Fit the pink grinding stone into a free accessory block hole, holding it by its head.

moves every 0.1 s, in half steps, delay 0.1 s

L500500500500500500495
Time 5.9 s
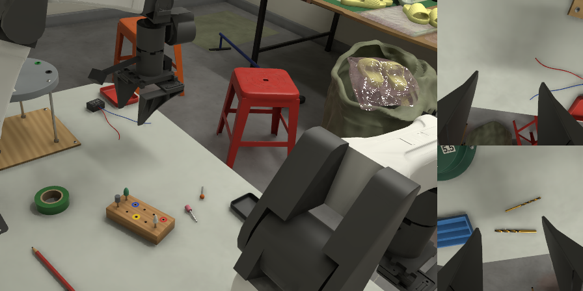C534 R560624339497600498435500576075 L463626452498600498435501576075

L503500497499494498500
L508500491497486497490
L517502482494474494500
L528504470491462490496
L538506454486450490500
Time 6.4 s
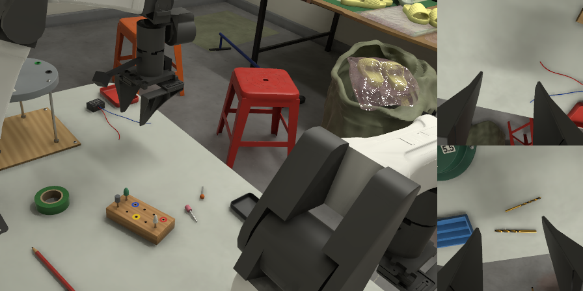C534 R560624339497600498435500576075 L466626450501600495427504568061

L547506443484444488495
L559508429480440490500
L568512422479440492495
L572518416475438495500
L571520413474438496495
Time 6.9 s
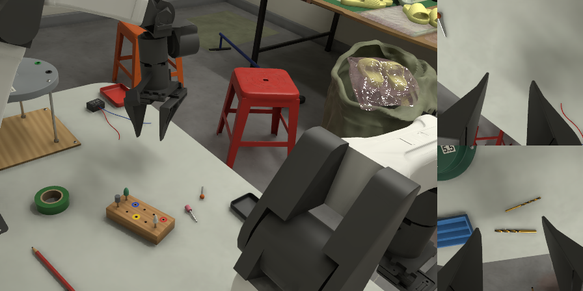C534 R560624339497600498435500576075 L478629435513598484405517527051

L569522411470440499500
L567524412469442501496
L566526416468444504500
L561526422464444507495
L551524436465448509500
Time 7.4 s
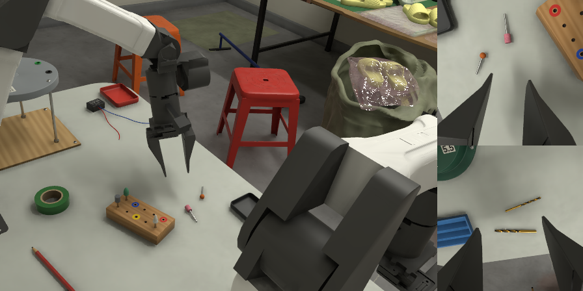C534 R560624339497600498435500576075 L494635415523592469404516476037

L538526448468456510495
L526524462474466510500
L517520474480474509500
L508514485487484506500
hold
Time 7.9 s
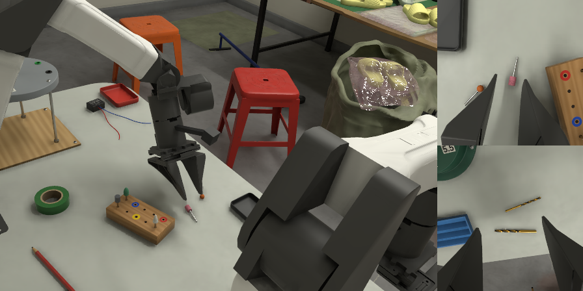C534 R560624339497600498435500576075 L501639406529586458416502446032

hold
L499506496498500501489
L497514497498504501500
L492524496499508503500
L492532494499510503500
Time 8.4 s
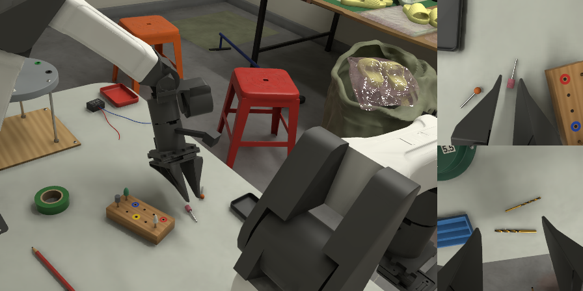C534 R560624339497600498435500576075 L501641406528586457416501446021

L494530495498510501500
L497528497
L497526499
L498522501
L497516499
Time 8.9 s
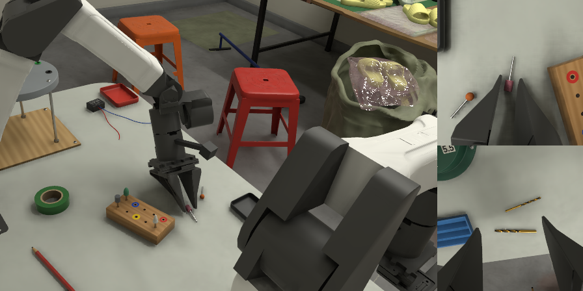C534 R560624339497600498435500576075 L500647405526586456413500450021

hold
hold
L496510501500500500479
hold
L497510499
hold
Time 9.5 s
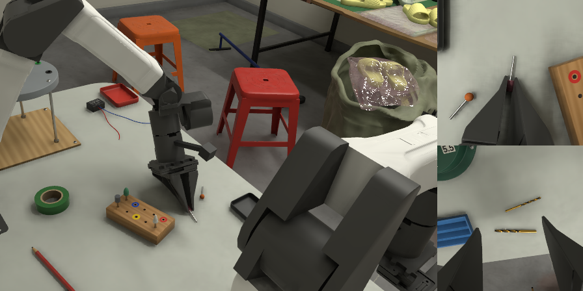C534 R560624339497600498435500576075 L500647405526586455413501450009

L499508503
L499496503
L498482501
L497466499
L500454500
L504458505
hold
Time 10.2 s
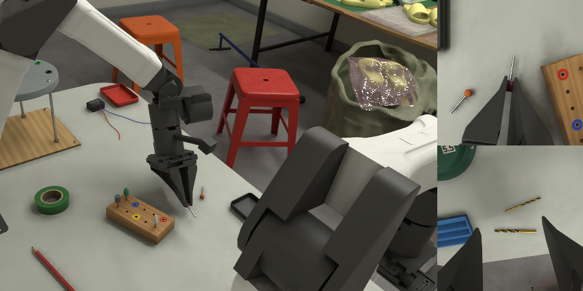C534 R560624339497600498435500576075 L499642405525586455413499450009

hold
L500496500
hold
L497490503505506496500
L494482502510514491500
L492472500516526484500
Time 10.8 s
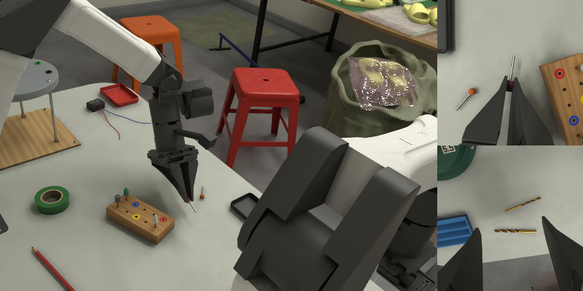C534 R560624339497600498435500576075 L499640405525586456412501452009

L491466497521534481500
L486462494526542477500
L480460490530548474500
L476462489531550473500
L476464489531550473500
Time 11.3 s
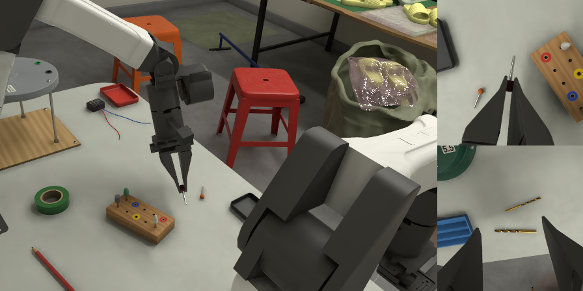C534 R560624339497600498435500576075 L496633403527589464404523484009

L471468488531552473500
L469472487532552475500
L466478486533552477500
L464482484533550477500
L464484484533550477500
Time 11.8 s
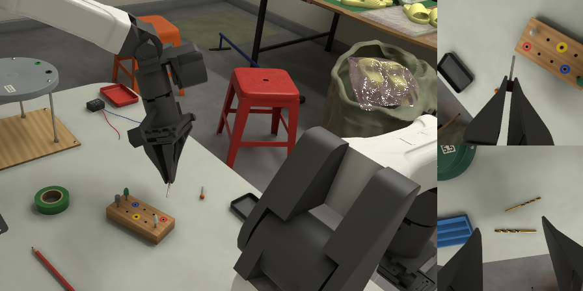C534 R560624339497600498435500576075 L489627401533591474414540531009

L466486486535550477500
L468488485535552477500
L467490481535552477500
L469494481535550478500
L471496482537550478500
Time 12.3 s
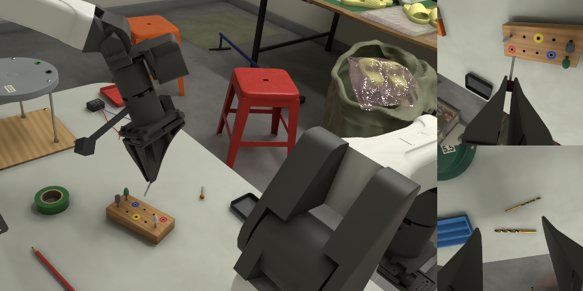C534 R560624339497600498435500576075 L481624397541589483443540572009

L472498484537550478500
L470502484537550478500
L469504487539548477500
L472508490538546480500
L479508492536542482500
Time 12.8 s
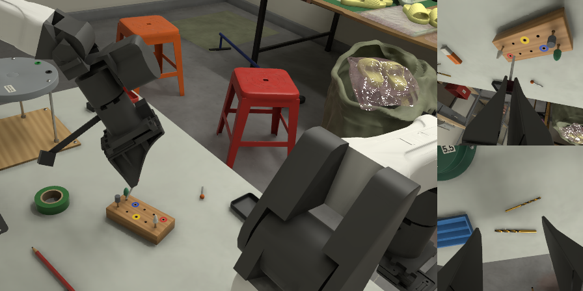C534 R560624339497600498435500576075 L475624393552585491483521596009

L486508494531536484500
L491506497524528488500
L493506498518520490500
hold
hold
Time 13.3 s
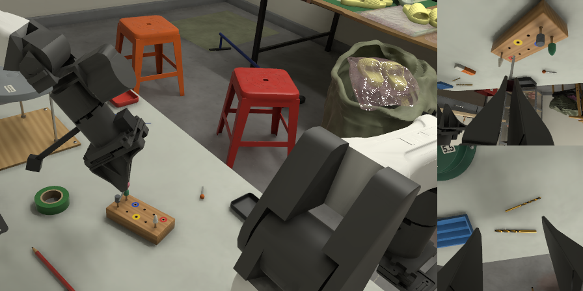C534 R560624339497600498435500576075 L472626392559581494508501600009

L500500500502502499500
hold
hold
L510506499500500487500
L522512497499500477500
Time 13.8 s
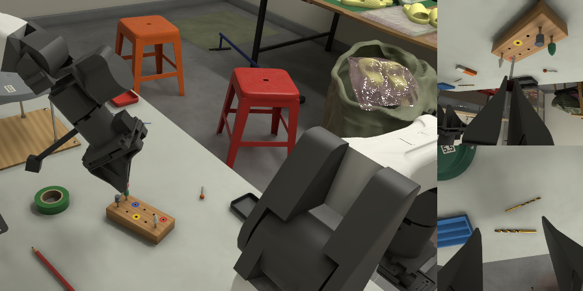C534 R560624339497600498435500576075 L472626392559581494509501600009

L529522497499500469500
L532526496498500467500
L530530497499500469500
L524528497499500475500
L516524499501500483500
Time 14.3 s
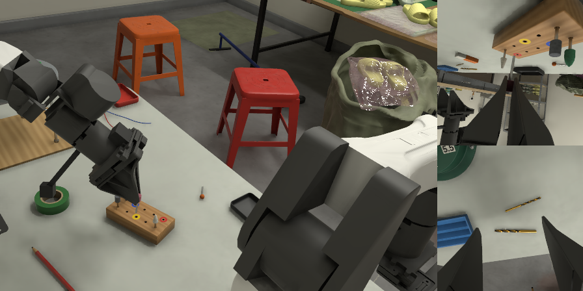C534 R560624339497600498435500576075 L478632391576565493509500600009

L510520499501500489500
L504516499
hold
hold
hold
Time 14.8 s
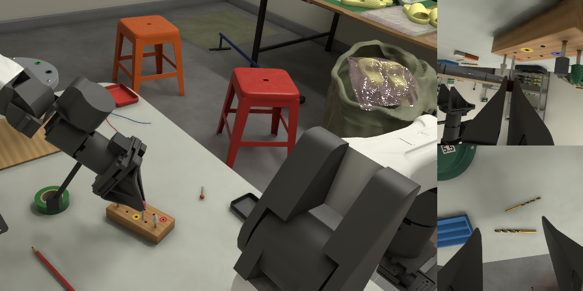C534 R560624339497600498435500576075 L480635390580559493509500600009

L501504504
L500506506
L499506504
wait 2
L501502502
hold
L503506501
L504508499
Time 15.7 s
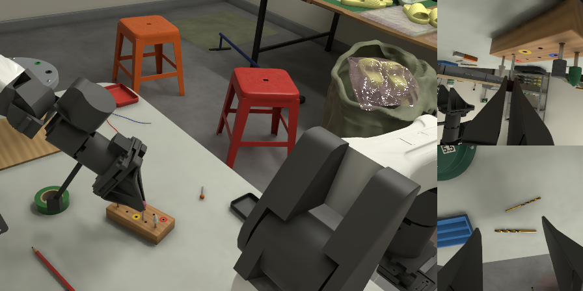C534 R560624339497600498435500576075 L480635391580560493508500600009

L504510499
L503510501
L501512502
L496514501
L494516502
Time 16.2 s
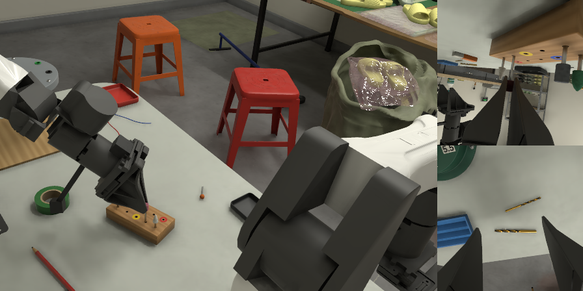C534 R560624339497600498435500576075 L481636391581559493508500600009

L494516502
L494514502
L496512501
L497510503
hold
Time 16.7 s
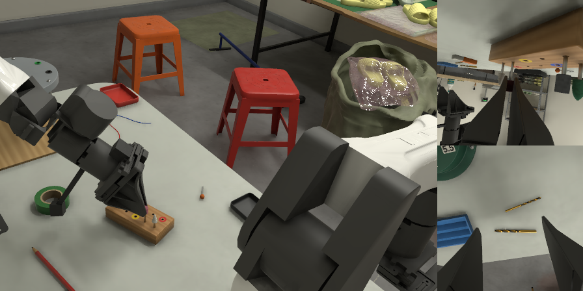C534 R560624339497600498435500576075 L481638391580559493509500600009

hold
L496508501
L496512501
L497516503501500504500
L499516503
L498516501503500501500
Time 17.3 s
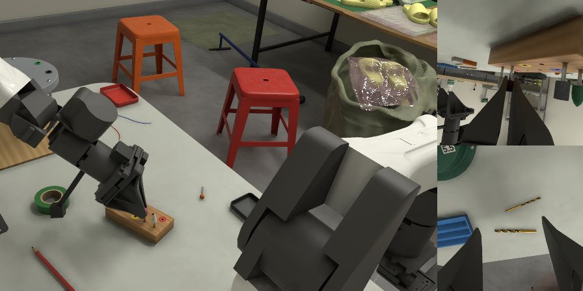C534 R560624339497600498435500576075 L481639391580559493509500600009

L494518502
L493516504501500502500
L492514502501500502500
hold
hold
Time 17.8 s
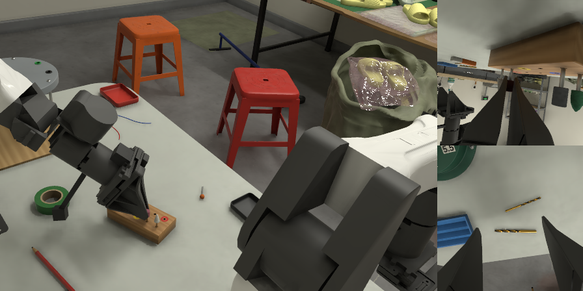C534 R560624339497600498435500576075 L482640391582557493509500600009

hold
L490514501502500506515
hold
hold
hold
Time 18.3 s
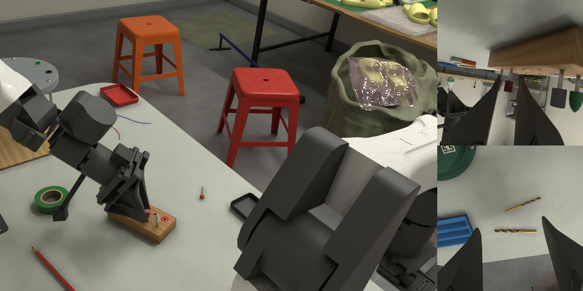C534 R560624339497600498435500576075 L482640391582557493509499600024

L490506501500500508500
L487496500502500512500
L485476498502502520500
L482448502501500525500
L469432501503500529500
L449428505504500532500
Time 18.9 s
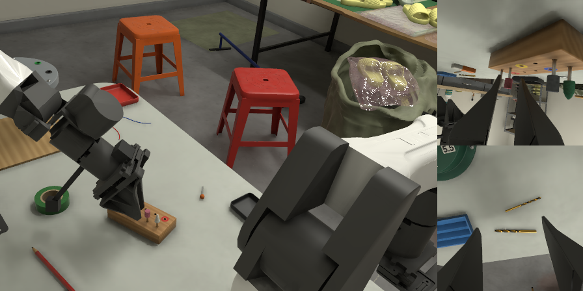C534 R560624339497600498435500576075 L479637391574567494509500600024

L436434510503500535500
L432442505502500533500
L440454504502500527500
L451466505502498520500
L467476502502500512500
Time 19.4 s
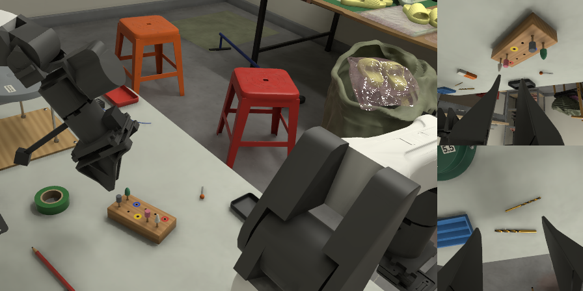C534 R560624339497600498435500576075 L465624393554584495509499600024

hold
hold
hold
hold
hold
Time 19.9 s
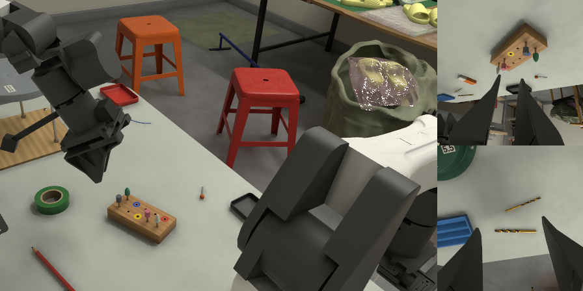C534 R560624339497600498435500576075 L461621393549587496509499600024

hold
hold
hold
hold
hold
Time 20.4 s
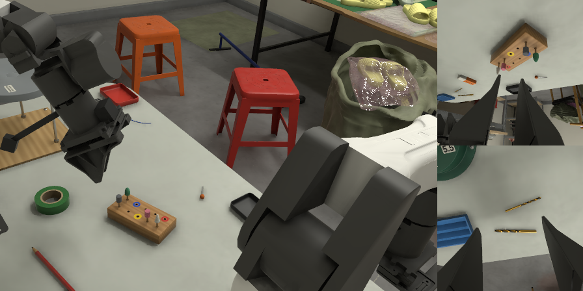C534 R560624339497600498435500576075 L461621393549587496509499600024

done
